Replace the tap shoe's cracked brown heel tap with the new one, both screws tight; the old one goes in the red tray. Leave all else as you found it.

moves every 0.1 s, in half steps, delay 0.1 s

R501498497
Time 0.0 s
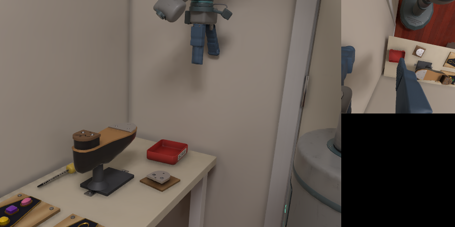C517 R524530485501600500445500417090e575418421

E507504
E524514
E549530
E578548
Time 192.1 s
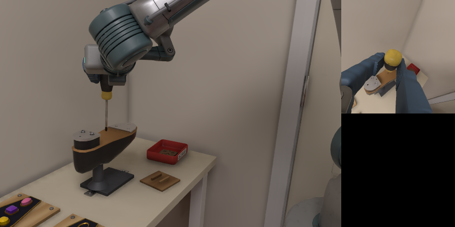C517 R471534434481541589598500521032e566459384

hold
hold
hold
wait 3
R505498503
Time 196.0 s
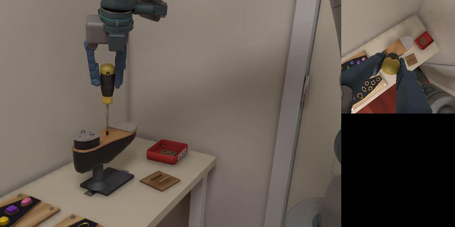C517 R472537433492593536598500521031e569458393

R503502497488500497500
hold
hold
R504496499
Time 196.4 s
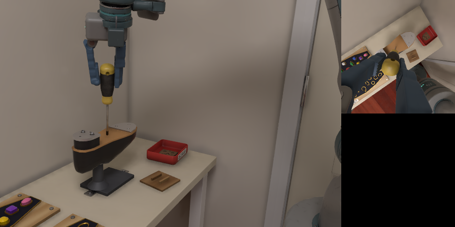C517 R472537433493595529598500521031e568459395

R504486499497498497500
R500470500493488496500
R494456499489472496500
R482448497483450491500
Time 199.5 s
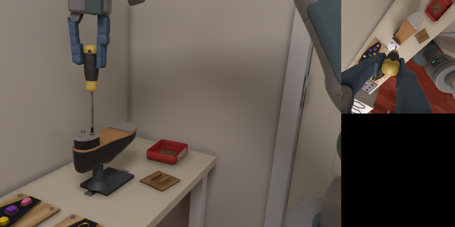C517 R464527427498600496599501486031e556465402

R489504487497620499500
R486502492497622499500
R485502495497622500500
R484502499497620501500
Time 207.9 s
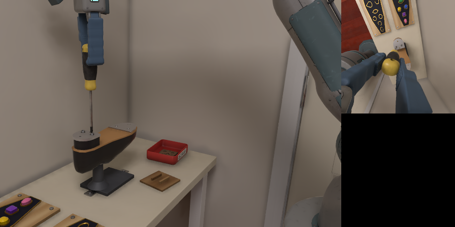C517 R458527432504600501443501582031e547470404

R493496489500380503500
R496496485498380501500
R498496486498380501500
R501498485500380500500
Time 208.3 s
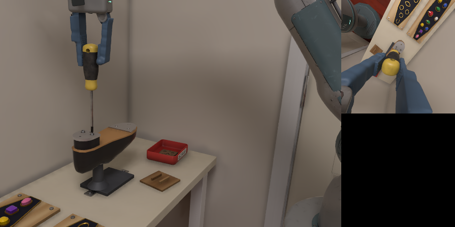C517 R456527429501600504400501496031e548469402

R505496484500380500500
R508496486500380500500
R511496488500380500500
R515498489500380500500
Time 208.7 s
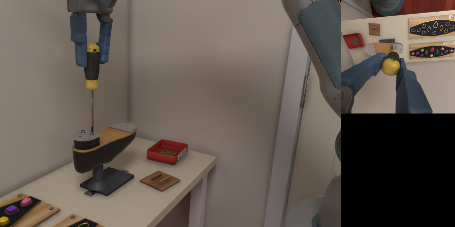C517 R456526426497600503432500427031e550468401

R516496491501380502500
R517496495503380501500
R520498498502380500500
R520498502502380500500
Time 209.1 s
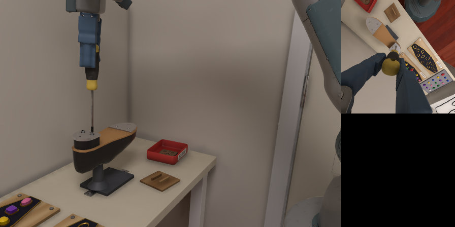C517 R459527424495600500514501401031e555465400

R519498506502380500500
R516496508503380499500
R514496511503378500500
R512498514503378500500
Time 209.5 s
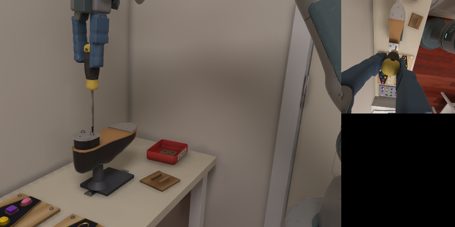C517 R463526426497600496591501459031e556464401

R511498512501388502500
R508500508501430502500
R504502502502474502500
R504506498
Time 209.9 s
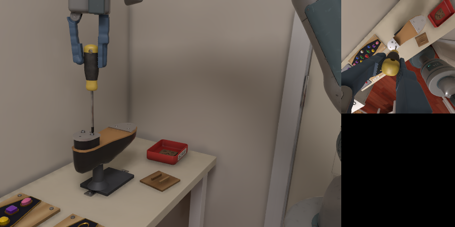C517 R464527428499600495599501512031e555465402

R502506496500508500500
R500504492498550500500
R496504486498594498500
R492502485498616498500
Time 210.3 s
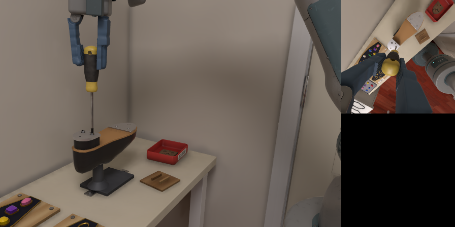C517 R464528427498600496599502488031e556464402

R489502487497622499500
R488502491497622499500
R485502495497622500500
R484502499497622501500
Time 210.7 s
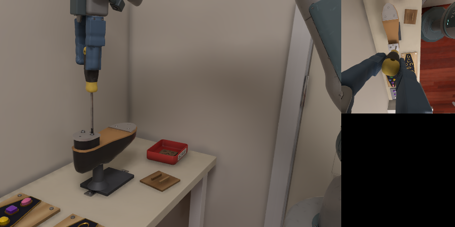C517 R460528424496600500544502410031e555465400

R484502502497622501500
R487502508498622502500
R489502511498622502500
R492502515499622502500
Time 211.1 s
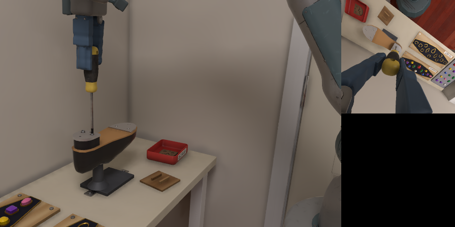C517 R457528425497600503457501410031e551467400

R493502517499622503500
R497502518498622501500
R501502518500622500500
R507502519500622500500
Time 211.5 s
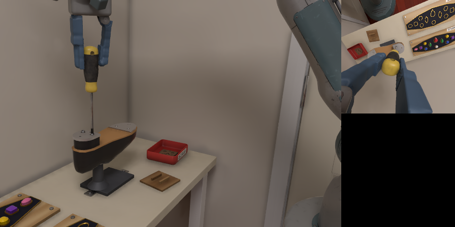C517 R455528428500600504406501466031e548469402

R511502518500622502500
R515502515500622500500
R516502513502622500500
R518502509502622499500
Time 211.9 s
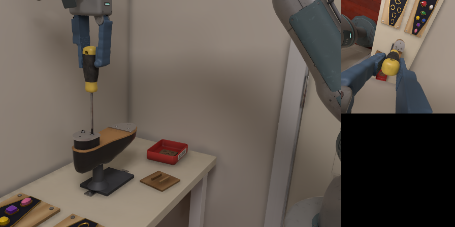C517 R457528432503600502415501552031e547470404

R521502506500622500500
R520502503500622500500
R518502499501614498500
R511502498500572498500
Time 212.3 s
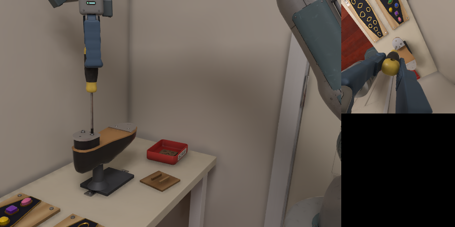C517 R461528433503600499487502599031e549469404

R506502498500528498500
hold
hold
R502494500500496500500
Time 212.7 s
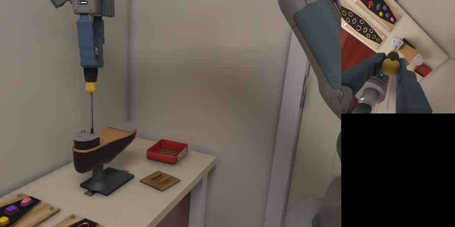C517 R461528432504600498509502600031e550469404

R500488500500486500500
R494488501502450500500
R490494499502410500500
R486498496500388500500
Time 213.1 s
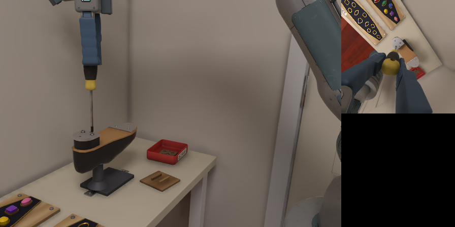C517 R460527432504600500482501598031e548469404

R487496495500382502500
R490496493499380502500
R493496489499380502500
R495496486498380501500
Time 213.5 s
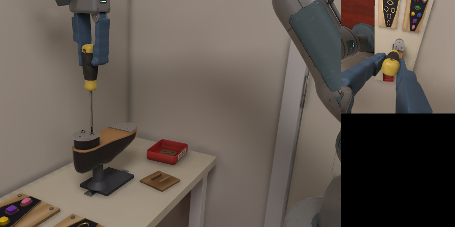C517 R457527431503600503413501549031e547470403

R498496486501380502500
R503496485500380500500
R505496484500380500500
R508498486500380500500
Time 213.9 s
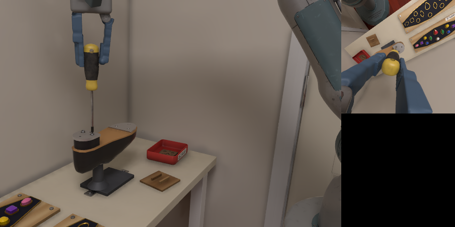C517 R456527428499600504407501463031e549469401

R511498488500380500500
R515496489500380500500
R517496493500380500500
R518496497502380499500
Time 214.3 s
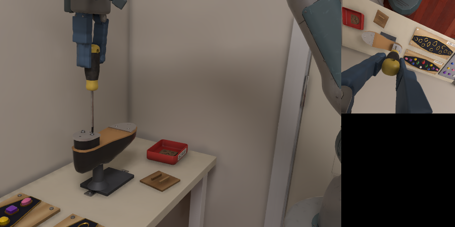C517 R458527425496600501470500405031e552466400

R518498499502380500500
R520498503502380500500
R519496505502380500500
R516496508502380501500
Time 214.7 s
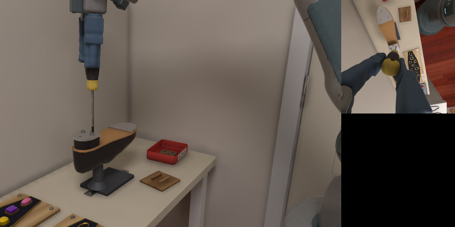C517 R461527425496600498556501417031e556465400

R514498511502378501500
R511498514503378500500
R509498513503388501500
R508500506502430501500
